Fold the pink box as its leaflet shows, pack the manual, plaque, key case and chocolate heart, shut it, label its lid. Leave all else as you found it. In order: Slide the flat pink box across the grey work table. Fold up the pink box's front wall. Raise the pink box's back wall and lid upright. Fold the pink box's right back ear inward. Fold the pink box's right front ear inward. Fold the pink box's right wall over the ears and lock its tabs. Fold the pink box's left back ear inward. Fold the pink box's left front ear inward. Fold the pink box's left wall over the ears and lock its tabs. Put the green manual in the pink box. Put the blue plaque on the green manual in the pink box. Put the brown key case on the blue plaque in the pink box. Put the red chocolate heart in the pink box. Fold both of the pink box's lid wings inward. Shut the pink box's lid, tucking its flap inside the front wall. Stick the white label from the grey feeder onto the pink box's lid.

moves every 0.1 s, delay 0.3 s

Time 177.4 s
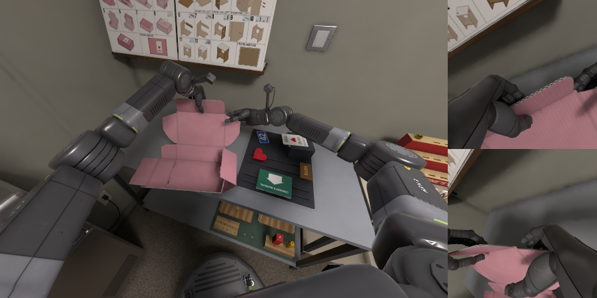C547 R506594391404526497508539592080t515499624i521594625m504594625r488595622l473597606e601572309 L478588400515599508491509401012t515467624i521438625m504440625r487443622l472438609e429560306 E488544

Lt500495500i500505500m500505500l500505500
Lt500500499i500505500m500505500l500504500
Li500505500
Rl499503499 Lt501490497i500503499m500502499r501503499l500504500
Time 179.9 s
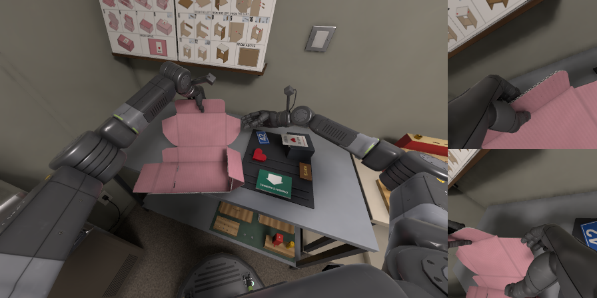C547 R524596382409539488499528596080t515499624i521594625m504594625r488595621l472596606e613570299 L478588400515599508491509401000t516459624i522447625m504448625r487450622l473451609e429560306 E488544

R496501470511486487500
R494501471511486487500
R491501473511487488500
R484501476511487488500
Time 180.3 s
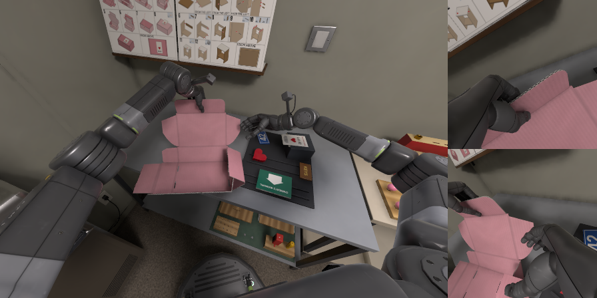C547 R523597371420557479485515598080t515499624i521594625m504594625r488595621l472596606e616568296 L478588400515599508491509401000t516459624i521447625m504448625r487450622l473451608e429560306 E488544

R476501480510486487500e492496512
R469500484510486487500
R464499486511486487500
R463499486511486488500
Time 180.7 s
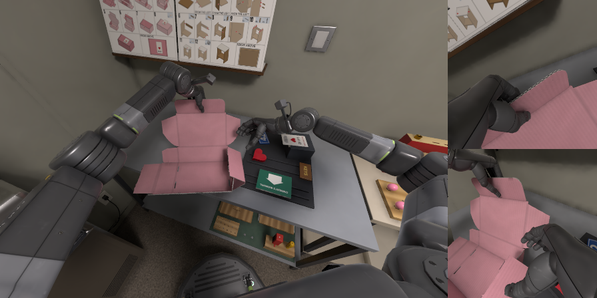C547 R518599361436572475469505595080t515499624i521594625m504594625r488595621l472596606e615566297 L478588400515599508491509401000t516459624i521447625m504448625r487450622l473451608e429560306 E488544

R463499486511487488500
R463499486511487488500
R463499487511487487500
R463499487511486487500e467494525
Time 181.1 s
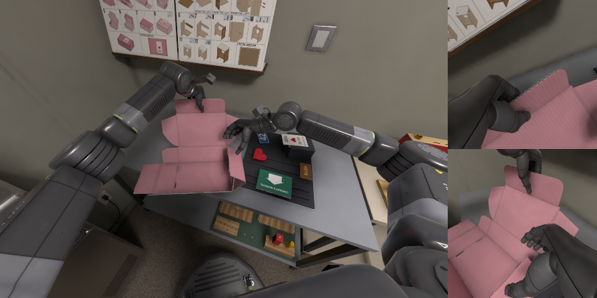C547 R507600357452584476454499589080t515499624i521594625m504594625r488595621l472596606e610566304 L478588400515599508491509401000t516459624i521447625m504448625r487450622l473451608e429560306 E488544

R463500486511486488500e465492524
R463501486511487488500
R463505486511487488500
R464510488511487488500
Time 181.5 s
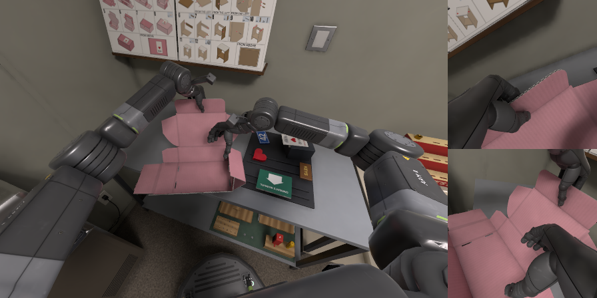C547 R492600352474595483436496577080t515499624i521594625m504594625r488595621l472596606e595565316 L478588400515599508491509401000t516459624i521447625m504448625r487450622l473451608e429560306 E488544

R473525493509490490500
R482538498506493493500
R489548501504495495500
R491549503504495497500e487520499
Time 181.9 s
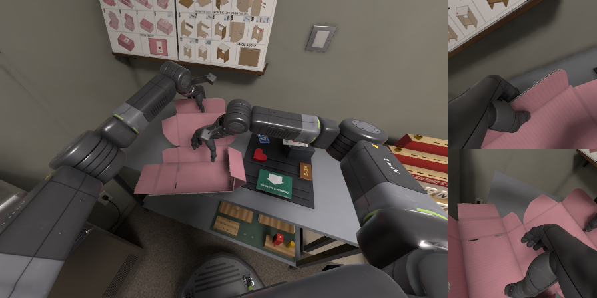C547 R479605349491599493423498564080t515499624i521594625m504594625r488595621l472596606e580564323 L478588400515599508491509401000t516459624i521447625m504448625r487450622l473451608e430560306 E488544

R492549503504496497500 Lt503465481i498520490
R493546503503497497500
R495539501502498497500
R497529500502498499500
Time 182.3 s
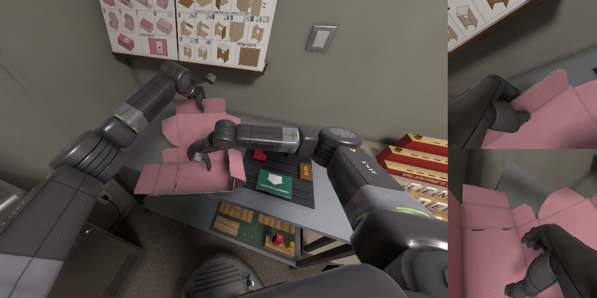C547 R476622350497600497420499559080t515499624i521594625m504594625r488595621l472596606e575570323 L478588400515599508491509401000t516459624i521447625m504448625r487450622l473451608e429560306 E488544

R499520500501499500500
R500516499
R499509499
hold
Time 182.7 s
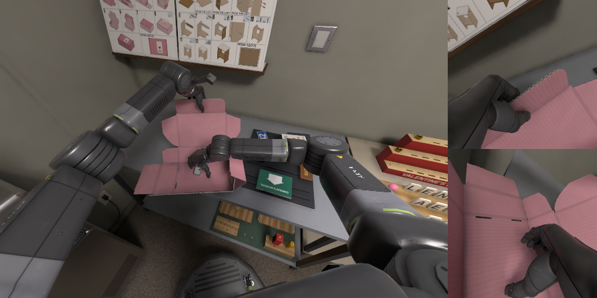C547 R475638351500600500418500557080t515499624i521594625m504594625r488595621l472596606e571578322 L478588400515599508491509401000t515459624i521447625m504448625r487450622l473451608e430560306 E488544

Rm501501501
hold
hold
R500504499m501502501 L498496497501499500500
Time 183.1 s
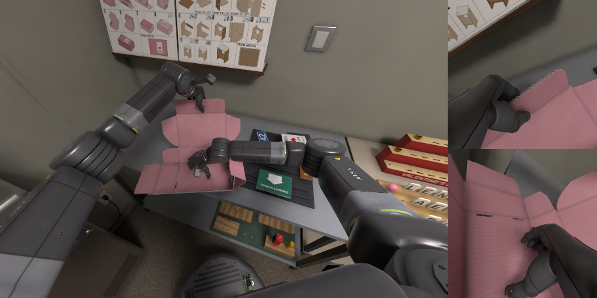C547 R474639352499600501418499557081t515498624i521594625m503593624r488595621l472596606e571579322 L478588400515599508491509401000t515459624i521447625m504448625r487450622l473451608e429560306 E488544

R500504501499498499500t500502501m502503502 L495493494
R498503504499497499500 L492491493501498500500
R497503507499497499500t500503500 L491490493501497500500
R496504508499497499500t500502500m500503501 L491489493502496500500e487497497
R497504508499496499500i500498500m499500500 L491489492502496500500e487496498
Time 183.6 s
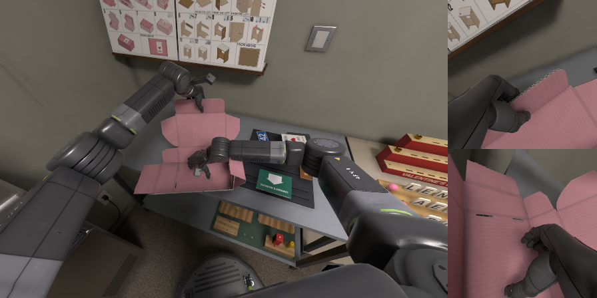C547 R474639353499600501417499556081t515498624i521594625m504593625r488595621l472596606e570579322 L477587399515599509492510401000t515459624i521447625m504448625r487450622l473451608e428561306 E488544

R497504508499496499500t500506501i500496501m499498500 L491489492502496500500
R497504508499496499500t500505501 L492490492502497501500
R497504509500497499500t500504500i500499500 L493491492502497501500
R497504509500497499500t501502500m500499500e492496503 L494491492502496500500
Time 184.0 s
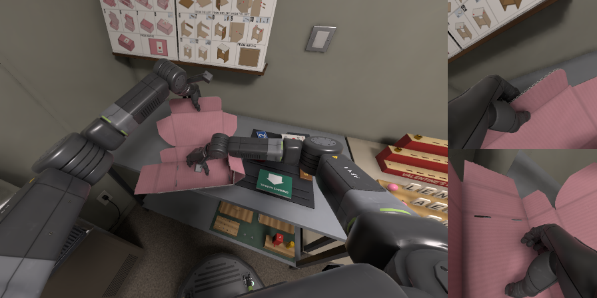C547 R472639356499600501414499552080t515500625i521593625m505595625r488595621l472596606e569578323 L474584397514598512497512401000t515459624i521447625m504448625r488451622l473451608e423560304 E488544

R497504509499497499500t501505500i500499499m500498500 L495492491501496500500
R498504508499497499500i500500501 L495493491501497500500
R499504506500497499500t500504500i500501500 L496494493501498501500
R500502504t500502500 L497495495501498500500
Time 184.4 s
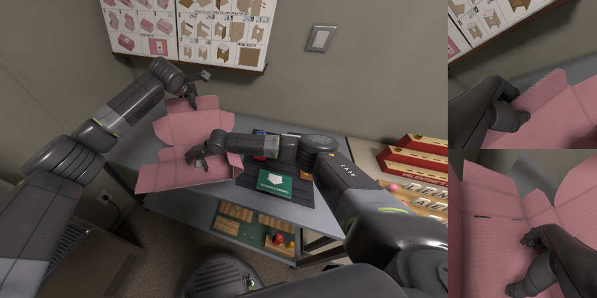C547 R470638361499600500412499547078t515500624i521591625m505594625r488595621l472596606e565576324 L471581393513598515503515401000t515459624i521447625m504448625r488451622l473451608e417560303 E488544

R501493497m499500500 Li498521489r501503498
R503481491t500500501i500501500 L499497497500499500500
R506463487499501500500t500497500i500502500l500499501 L501498492501500501500
R510450486499502501500 L503498485502500501500
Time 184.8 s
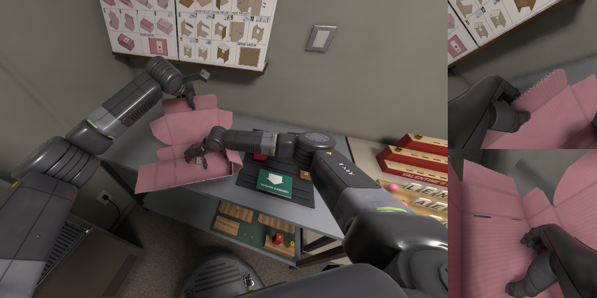C547 R470638362500600501410500544076t515502624i521592626m504594625r488595621l472596606e564575325 L470579392513598517506517402000t515459624i521447625m504448625r488451622l473451608e416561302 E488544

R512444486500503501500l500500501e520472503 L504498480503500501500
R515445486500504501500e521472501 L504498479503500501500
R523451489499508502500e528476497 L503499480503500501500
R534462491499512503500 L504499482502500501500
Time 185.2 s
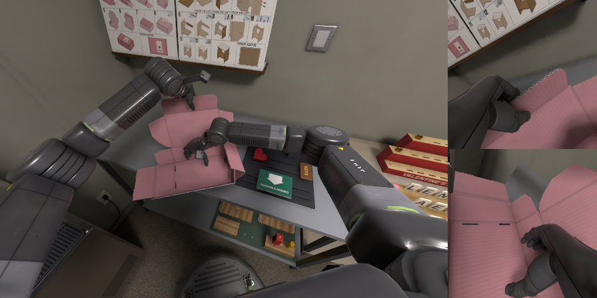C547 R473621357499600500411499546079t515500624i521594626m504594625r488595621l472595607e571568325 L471579387512597520506519402000t516459624i522447625m504448625r488450621l473451608e413562300 E488544

R544478494499516505500 L504500483502500501500r500502499
R549491495499519505500 L504499484502500501500
R552498496499520506500 L502499489502500500500
R552499497499520505500
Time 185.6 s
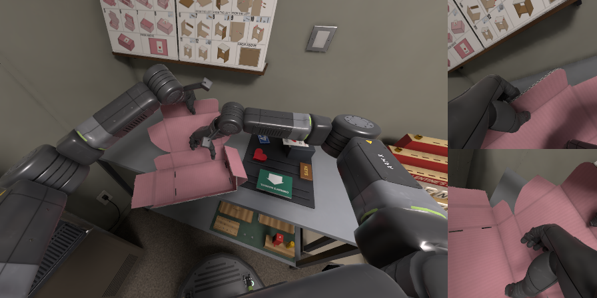C547 R485606354495600501419495559080t515499624i521594626m504594625r488595621l473594607e585561322 L472579381511597524506523403000t516459624i522447625m504448625r488450621l473451608e409564299 E488544

R551500497499519505500
R549500497499519505500e540497469
R546501497500520506500
R541502497500520506500
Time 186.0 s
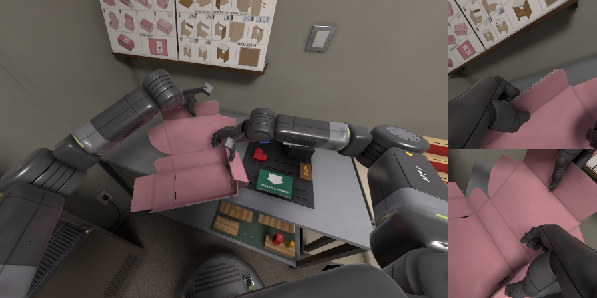C547 R502606353488599502436491577080t515499624i521594626m504594625r488595621l473594607e598562314 L472579378511596525506525403000t515459624i522447625m504448625r488450621l473451608e407565298 E488544

R528506497499519505500
R516510498499519505500
R506513499499520505500 Lt502466482m500510494
R503514499500520505500
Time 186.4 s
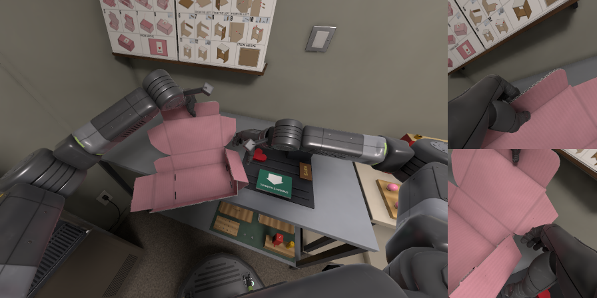C547 R521607352480598506463486592080t515499624i521594626m504594625r488595621l473594607e614562300 L472579379511596525506525403000t515459624i522447625m504448625r488450621l473451608e407565298 E488544

R501514499500520506500
R501514498500519506500
R502514498499519506500
R501513498500518505500e491513505
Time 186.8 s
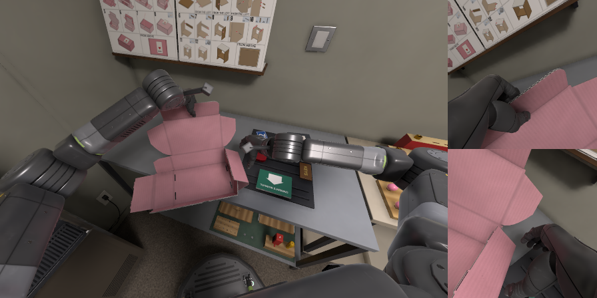C547 R523613352475596512490485598080t515499624i521594626m504594625r488595621l473594607e614568299 L472579379511596525506525403000t515459624i522447625m502449624r488450621l473451608e407565298 E488544

R501509499500513503500e493507505
hold
hold
hold
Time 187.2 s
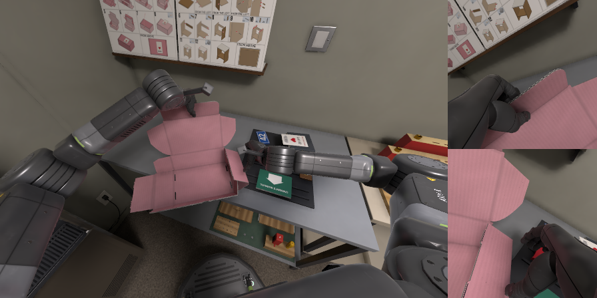C547 R523618352471594518515486598080t515499624i521594626m504594625r488595621l473594607e611573301 L472579379511596525506525403000t515459624i522447625m502449624r488450621l473451608e407565298 E488544

R499480499 L498499503i498522488m503511494
R497462499500498499500 L495499507
R492457499501493498500 L493499510
R485468499501487497500 L493498511m500510495
